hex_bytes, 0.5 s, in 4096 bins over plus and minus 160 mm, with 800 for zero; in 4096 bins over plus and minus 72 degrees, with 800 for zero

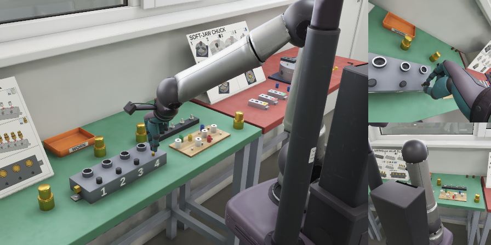R -78 567 990, 0 100 0, -37 0 93, 4, tips 15 32 124, 16 58 126, 7 44 66, -10 41 59, -21 40 53. Base. Camera 644, 1 44 90, 100 -2 0

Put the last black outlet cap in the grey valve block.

7F7813838800800800FFF800800800800800800800800800800800800800800800800800800
